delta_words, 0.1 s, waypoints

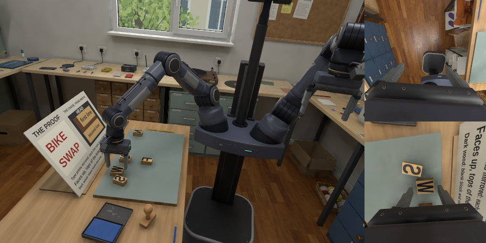R -224 607 746, 0 100 1, -100 0 9, 64. L 464 252 628, 0 100 0, -96 0 28, 110. Base. Camera 667, 4 45 89, 100 -8 0

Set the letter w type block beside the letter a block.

R down 11 tipaway 0 L right 0 tipaway 0 B500500500
